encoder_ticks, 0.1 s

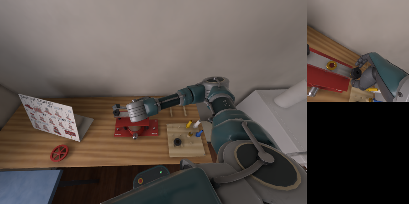R joints 62 37 -92 125 27 -106 112, 435 -83 277, 0 -5 -100, 88 -48 2, 47, tips 15 16 124, 24 77 125, 7 78 126, -10 41 62, -22 40 56. Torso joints 899. Base. Camera 121 -27 838, 53 -18 -83, -33 -94 0
2751,2469,1002,3467,2353,838,3323,47,15,16,124,24,77,125,7,78,126,-10,41,62,-22,40,56,899,0,0,2048

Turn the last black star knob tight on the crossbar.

2774,2516,969,3497,2326,941,3227,47,15,16,124,24,77,125,7,78,125,-10,40,63,-21,39,59,899,0,0,2048
